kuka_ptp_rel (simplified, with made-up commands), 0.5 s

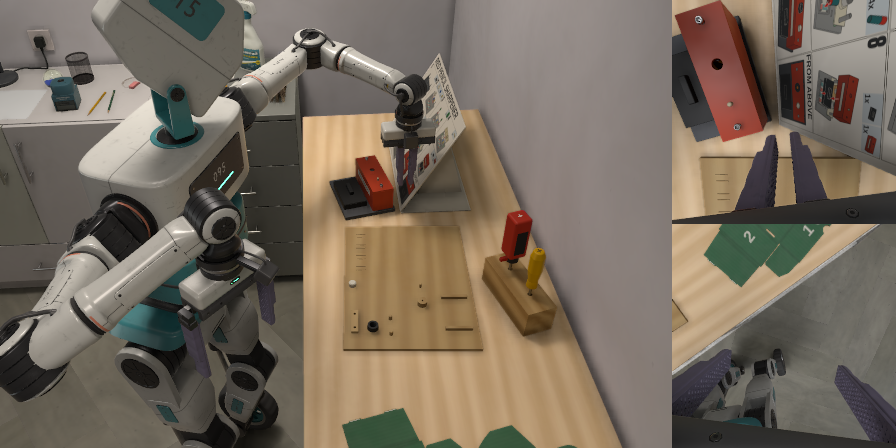R joints 125 69 -91 119 -63 111 -104, 330 -310 301, 0 0 -100, -36 -93 0, 128. L joints 119 78 -123 100 -85 85 137, 412 454 112, -1 0 -100, 89 45 -1, 16. Torso joints 394. Base. Camera 722 -875 1094, -27 72 -64, 94 34 -3

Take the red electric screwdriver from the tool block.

R: PTP_REL {A1 -0.07, A2 0.05, A3 -0.04, A4 0.04, A5 -0.08, A6 -0.07, A7 -0.05}
L: PTP_REL {A1 -1.26, A2 -2.03, A3 0.29, A4 -2.41, A5 0.76, A6 -0.99, A7 -0.65}
